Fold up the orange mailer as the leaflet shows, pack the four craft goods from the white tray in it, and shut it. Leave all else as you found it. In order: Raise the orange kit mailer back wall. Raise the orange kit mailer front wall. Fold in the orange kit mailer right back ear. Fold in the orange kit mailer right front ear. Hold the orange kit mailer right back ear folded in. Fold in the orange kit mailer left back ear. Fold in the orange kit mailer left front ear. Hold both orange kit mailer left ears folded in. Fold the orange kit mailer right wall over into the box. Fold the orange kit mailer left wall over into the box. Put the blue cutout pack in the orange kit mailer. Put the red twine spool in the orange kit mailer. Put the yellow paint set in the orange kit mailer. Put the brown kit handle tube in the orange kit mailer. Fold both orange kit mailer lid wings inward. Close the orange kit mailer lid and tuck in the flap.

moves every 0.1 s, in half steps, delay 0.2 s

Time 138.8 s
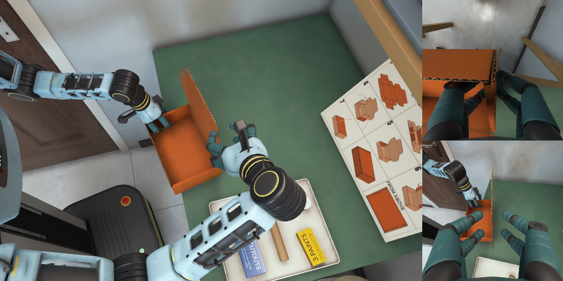C565 R500654323465559573591503541030t519477631i519523631m481523631r481477631e457651249 L451719369528596503463508592011t519513631i519486631m481486631r481514631e361675380

Lt500495497i500507497m500507497r500494497
Lt500485493i500521490m500520490r500481490
Lt500477488i500532480m500531480r500469480
Lt500476486i500534477m500534477r500466477
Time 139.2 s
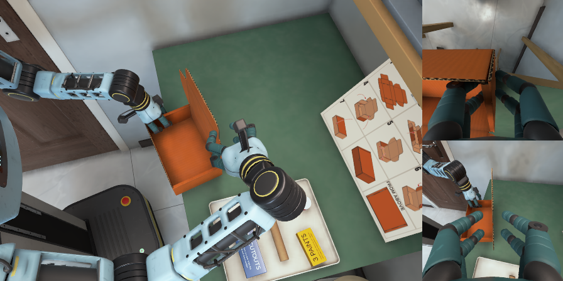C565 R500654323465559573591503541030t519477631i519523631m481523631r481477631e457651249 L451719369528596503463508592005t519510631i519488631m481489631r481511631e361675380

Lr500467478
Lt500478487i500534477m500533477r500468478
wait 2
R491510518
R485522537498498501500
R478530549
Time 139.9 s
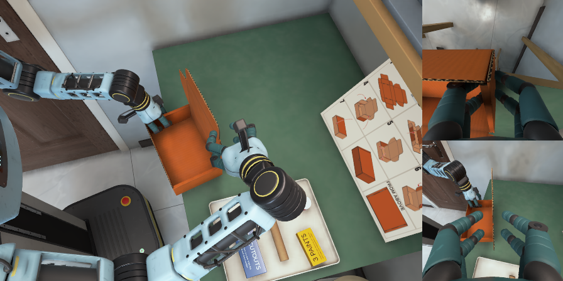C565 R500654323465559573591502541030t519477631i519523631m481523631r481477631e457652250 L451719369528596503463508592003t519508630i519489631m481490631r481509630e361675380

R476532550
R472534547
R475534544
R481524530
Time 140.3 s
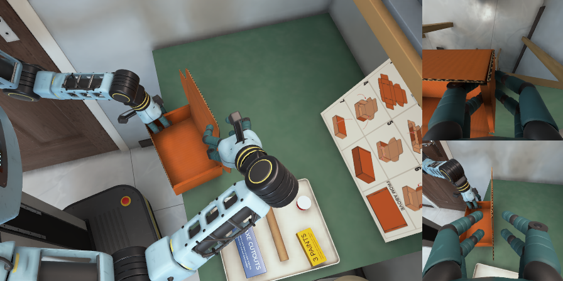C565 R498658329464559572591504542030t519477631i519523631m481523631r481477631e456653253 L451719369528596503463508592003t519508630i519489631m481490631r481509630e361675380

hold
R496504504
hold
hold
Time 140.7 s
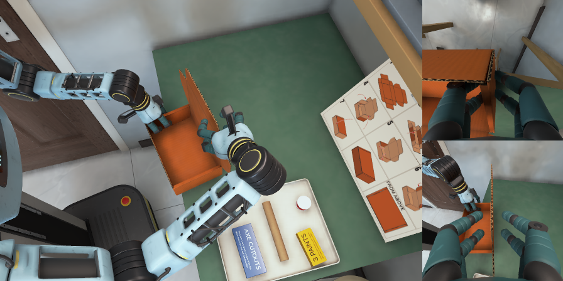C565 R495663335464559572591503542030t519477631i519523631m481523631r481477631e454655255 L451719369528596503463508592003t519508630i519489631m481490631r481509630e361675380

hold
Rt500504500i500495500m500494500r500505500
hold
Rt500504500m500494500r500505500
Rt500504500i500495500m500494500r500505500
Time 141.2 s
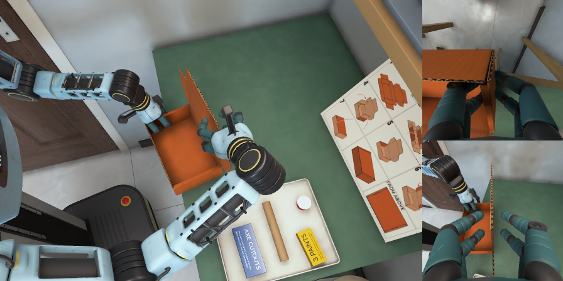C565 R495663335465559573591503542026t519479631i519521631m481520631r481479631e454655255 L451719369528596503463508592003t519508630i519489631m481490631r481509630e361675380

Rt500504500i500495500m500494500r500505500
Rt500504500i500495500m500494500r500505500
Rt500504500i500495500m500494499r500505500
Rt500504500i500495500m500494499r500505500 Lt500479488i500535476m500534476
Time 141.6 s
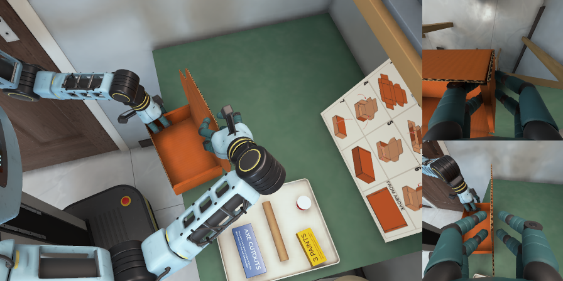C565 R495663335465559573591503542015t519484631i519515631m481513631r481485631e454655255 L451719369528596503463508592003t519508630i519489631m481490631r481509630e361675380

Rt500504500i500495500m500495500r500505500
Rt500504500i500495500m500496500r500505500
Rt500504500i500495500m500499500r500505500
Rt500504500i500495500m500501500r500499500
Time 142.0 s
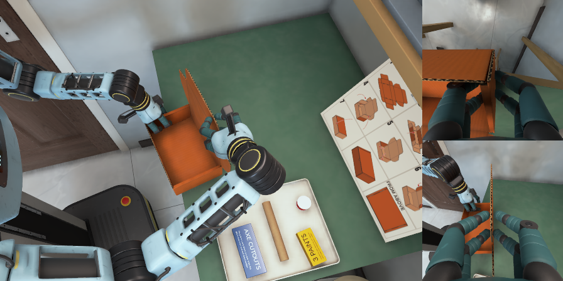C565 R495663335465559573591503542005t519489631i519510631m481507631r481490631e454655255 L451719369528596503463508592003t519508630i519489631m481490631r481509630e361675380

Rt500503499i500495498m500493497r500507497
Rt500512494i500481489m500478488r500521489
Rt500520488i500470479m500467478r500532479
Rt500522486i500468476m500465474r500535475
Rm500466475r500534475
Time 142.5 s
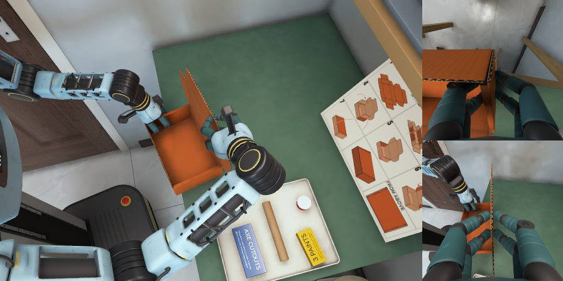C565 R495663335465559573591503542000t519492630i519506630m481506631r481492631e454655255 L451719369528596503462508592003t519508630i519489631m481490631r481509630e361675380

hold
Rt500520488
hold
R495498498504500494500
R495498498511500481500
R494500496516500470500
R495500498520500463500
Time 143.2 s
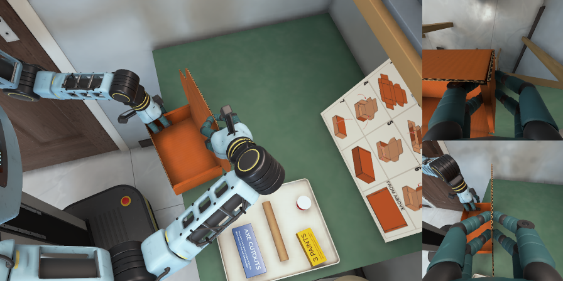C565 R495663335466559573591501542000t519493630i519505630m481505631r481493631e454655255 L451719369528596503463508592003t519508630i519489631m481490631r481509630e361675380

R499502498520500461500
R505506502520500459500
R509508504520498459500 L498500501
R514512506520498459500
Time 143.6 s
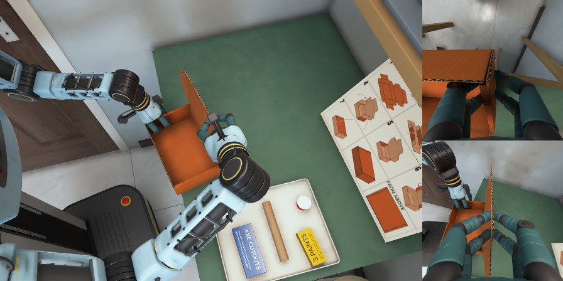C565 R495664335480557580588475540000t519493629i519506630m481504630r481492631e448660250 L451719369528596503462508592003t519508630i519489631m481490631r481509630e361675380

R516516505520500459500
R517520507520500459500
R514522506519500457500
R512524505519500457500
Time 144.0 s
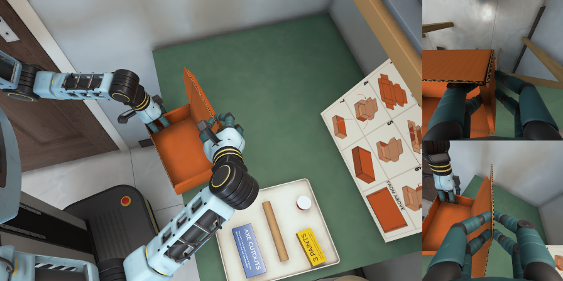C565 R498665337492551586580451536000t519494629i519506630m481504630r481492631e444664247 L451719369528596503462508592003t519508630i519489631m481490631r481509630e361675380

R507524501519500457500i500467475m500468476 Lt500480489m500534475
R504524498520500459500
R501520497517500467500
R501514497510500479500
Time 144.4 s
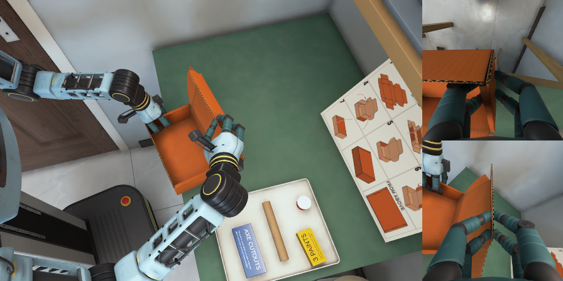C565 R499667338503543590567432531000t519494629i519506630m481505630r481492631e440666246 L451719369528596503462508592003t519508630i519489631m481490630r481509630e361675380

R499508498501500497500
R498500496492500515500
R498494496485498528500
R496490496481498534500
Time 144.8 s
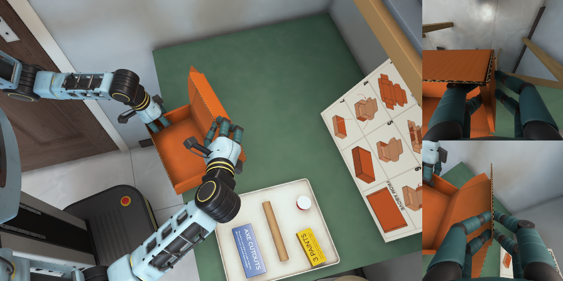C565 R499668338506539592561425527000t519493629i519506630m481505631r481492631e436669245 L451719369528596503462508592003t519508630i519489631m481490630r481509630e361675380

R496490496482498536500
R493490495481500539500
R493490495481500539500
R493490495481500539500
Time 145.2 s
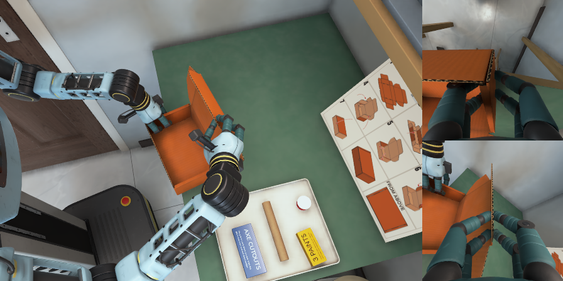C565 R499666337497547588574441534000t519493629i519506630m481505631r481493631e441665246 L451719369528596503462508592003t519508630i519489631m481490630r481509630e361675380

R494492496485500532500
hold
R496498497
hold
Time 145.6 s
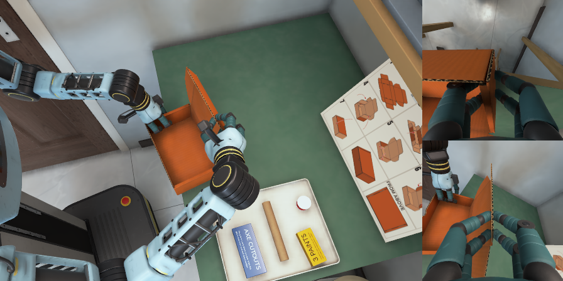C565 R498665337489553584583458538000t519493629i519506630m481505631r481493631e446662248 L451719369528596503462508592003t519508630i519489631m481490630r481509630e361675380

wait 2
Lt500480490i500535475
hold
Rt500514493i500474483m500474483r500528483
Rt500505498i500490496m500490496r500510496
Rt500499500i500501500m500501500r500499500
Rt500497500i500503500m500503500r500497500
Rt500496499i500505499m500505499r500495499
Rt500489500i500512499m500513499r500490499
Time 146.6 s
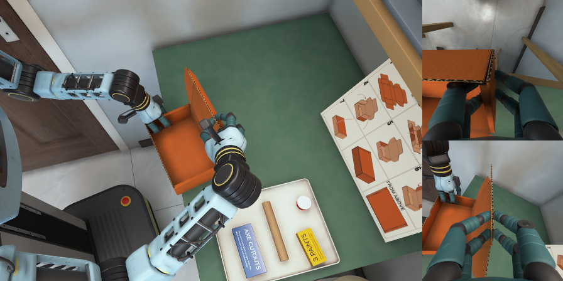C565 R497665337488554584583460538000t519491630i519508631m481507631r481491631e446662248 L451719369528596503462508592003t519508630i519489631m481490630r481509630e361675380

Rt500491501i500510500m500511500r500490499
Rt500495501i500507501r500491500
Rt500499501r500497500
Rr500501501
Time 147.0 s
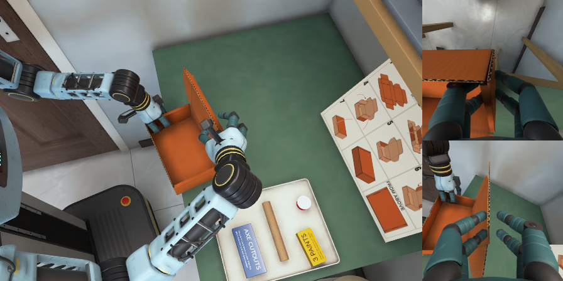C565 R498665336488554583583460538020t519481630i519517630m481517631r481481630e446662248 L451719369528596503462508592003t519508630i519489631m481490630r481509630e361675380

R498496496
R502484477
R503470452497498499500
R499468431494496496500
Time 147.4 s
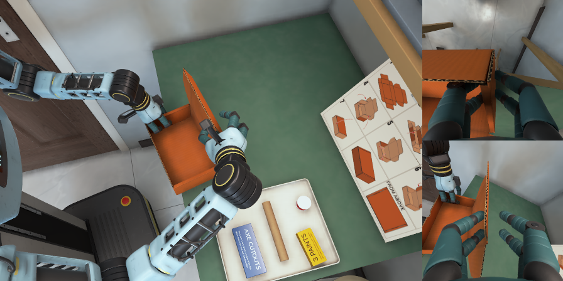C565 R498665336488554583583460538022t519481631i519519631m481519631r481480631e446662248 L451719369528596503462508592003t519508630i519489631m481490630r481509630e361675380

R494476422488492490500
R488496428481486485500
R482512437476482479500
R479526445472480476500
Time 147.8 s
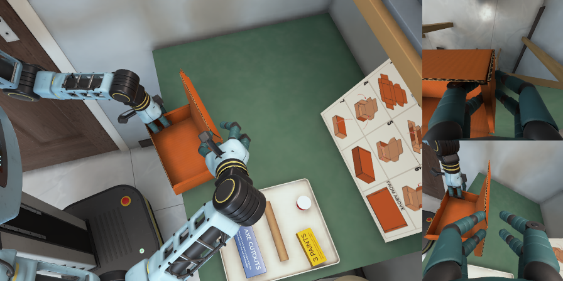C565 R497660324487559580580459543022t519481631i519519631m481519631r481480631e447660240 L451719369528596503462508592003t519508630i519489631m481490630r481509630e361675380

R477532449470480475500
R475534450470480475500
R475534450470480475500
R475534450470480477500
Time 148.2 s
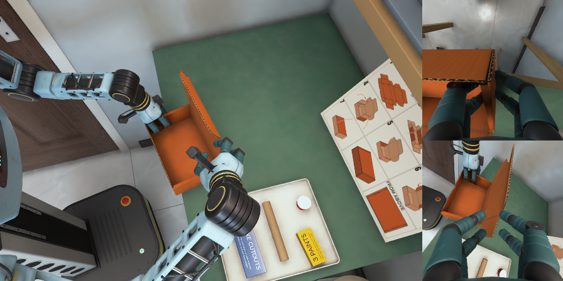C565 R494666314489573568568456558021t519481631i519519631m481519631r481481631e446658233 L451719369528596503463508592003t519508630i519489631m481490630r481509630e361675380

R476534452470480477500
R476534452470480475500
R477532454470482477500
R481522467478486484500
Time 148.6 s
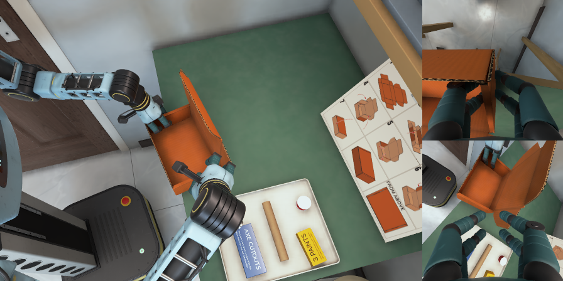C565 R491671307492583555557458571021t519481631i519519631m481519631r481481631e445656228 L451719369528596503462508592003t519508630i519489631m481490630r481509630e361675380

hold
hold
hold
hold
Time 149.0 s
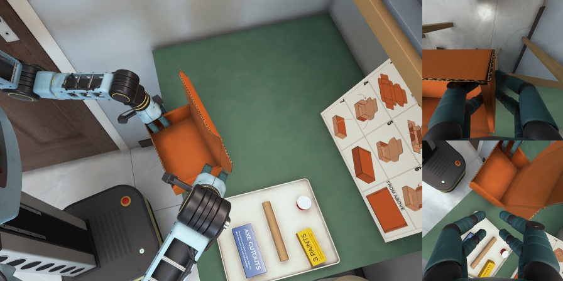C565 R488675301496589545548462579021t519481631i519519631m481519631r481481631e444655223 L451719369528596503462508592003t519508630i519489631m481490630r481509630e361675380

B503500500
B512498500
B525495500
B537493500
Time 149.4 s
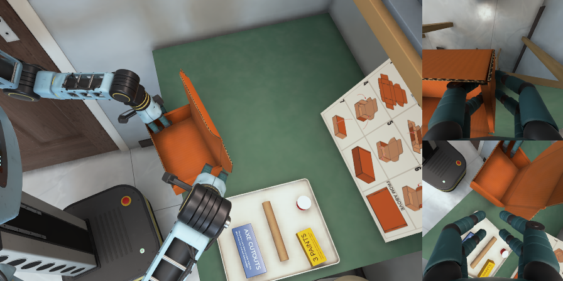C565 R489675302496590544548462580021t519481631i519519631m481519631r481481631e445655224 L452719369528596503463508592003t519508630i519490631m481490630r481509630e361675380

B545493500
B549492501
B548492501
B543493500
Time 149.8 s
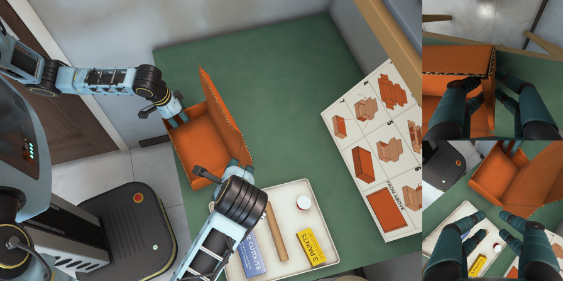C565 R509675307496590544548463580021t519481631i519519631m481519631r481481631e465655229 L472719374528596503462508592003t519509631i519490630m481490630r481509630e381675385

B534494500
B522496500
B509498500
hold
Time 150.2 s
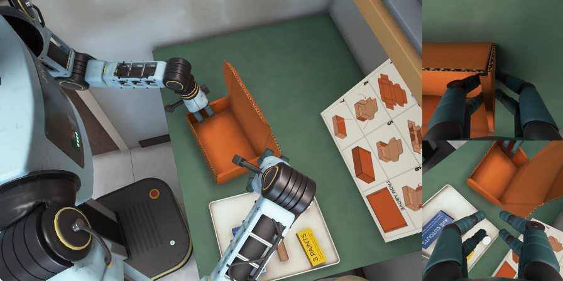C565 R524675310496590544548463580021t519481631i519519631m481519631r481481631e479655232 L487719378528596503462508592003t519509631i519490630m481490630r481509630e396675388

hold
L498498501499500498500
hold
hold
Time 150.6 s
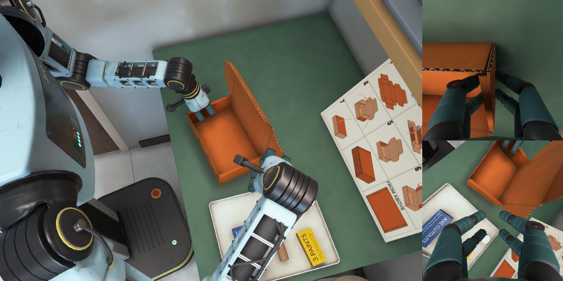C565 R523675310496589544547462580021t519481631i519519631m481519631r481481631e480655232 L486719377528596504462508592003t519509631i519490630m481490630r481509630e396675388

hold
hold
L496498500
hold
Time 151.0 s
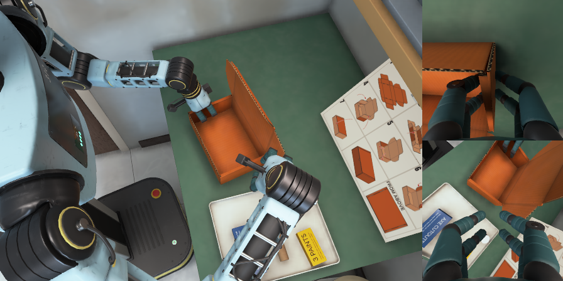C565 R524675310496590544548463580021t519481631i519519631m481519631r481481631e480655232 L487719378528596503462508592003t519509631i519490630m481490630r481509630e396675388

hold
R494514479492512502500t500494500i500506500m500506500r500494500 Lt500484492i500527483m500528482r500475485
R488528459487524505500t500482500i500518500m500518500r500483500 L497494499t500495498i500510496m500510495r500491496
R482538442480534505500t500477500i500523500m500523500r500477500 L497464499t500501500i500499500m500499500r500501500
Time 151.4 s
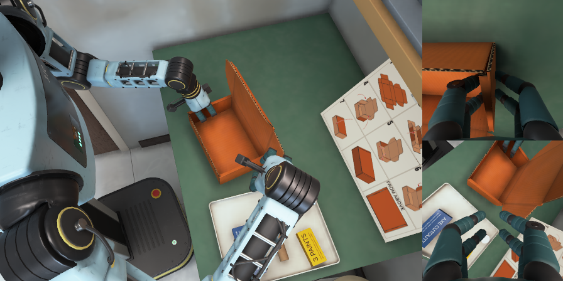C565 R524675310496590544548463580022t519481631i519519631m481519631r481480631e480655232 L487719378528596503462508592003t519509631i519490630m481490630r481509630e396675388

R482540437479536506500 L496432500t500503500i500497500m500497500r500503500
R484542437477536507500 L492408506500506500500t500505500i500496500m500496500r500505500
R484542437477536507500t500497500 L488402515500512500500t500510500i500491500m500492500r500510500
R484542437477538507500i500502500 L477416530500524500500t500510500m500492500r500507501
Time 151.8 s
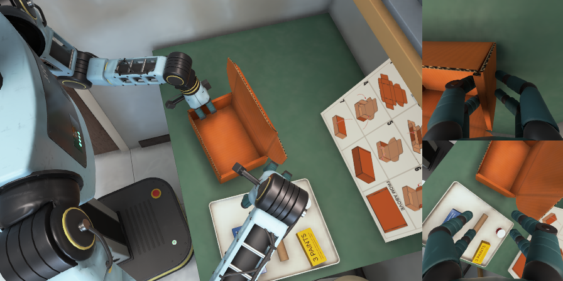C565 R521681301500594535563473573066t519458631i519540631m481541631r481459632e476654226 L487712378529596503463508592009t519512631i519487631m481487631r481512630e397675389

R482542437476538505500 L463436543499534503500t500505500i500496500m500495500
R482542437476538505500 L456452551499540503500m500499500
R485542438476536505500 L454462555499542503500t500499500r500501500e467480550
R485542438477536507500 L452466556498544501500e463478548
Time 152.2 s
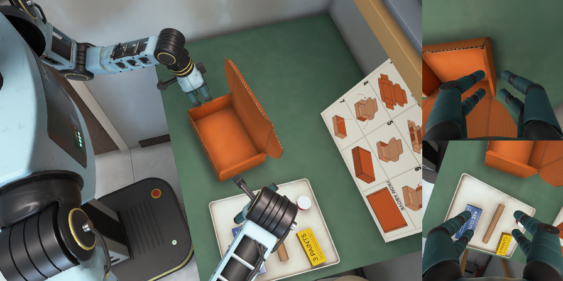C565 R519689290502598522579484560070t519457631i519543631m481543631r481457631e471653221 L483699382529596499476508597025t519521631i519480631m481479631r481519631e397673394

R484542437477536507500 L452470556498544501500
R484542437477538507500 L454470555499546503500
R486540440478536505500 L454468555499544503500
R489528456484526504500 L454468555499544503500
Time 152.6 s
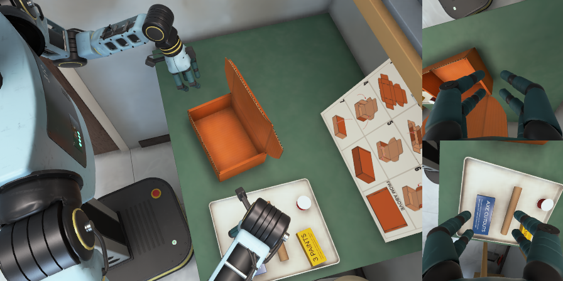C565 R517696279502600509590495543070t519457631i519543631m481543631r481457631e467652217 L475693392527596491501509600024t519520631i519480631m481480631r481520631e390670403

L457470553500542500500e464454558
R496504491 L470478538500530500500e473460549
L483488520
hold
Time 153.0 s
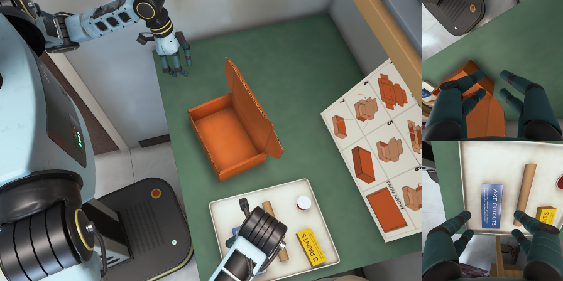C565 R515701272500600500595500530070t519457631i519543631m481543631r481457631e464651215 L468688400523596485526509596024t519520631i519480631m481480631r481520631e385664412

hold
hold
L497500499
hold
